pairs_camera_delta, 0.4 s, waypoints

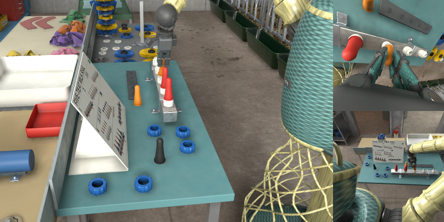R -14 -221 1464, -6 64 76, -12 -76 63, 17. Base. Camera 717, 2 -87 -50

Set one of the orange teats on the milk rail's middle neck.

position x=+0 y=+1 z=+1 rotation rx=-0.3 ry=+0.0 rz=+0.0 grip=+15 | base forward=+0 left=+0 turn_left=+0.0
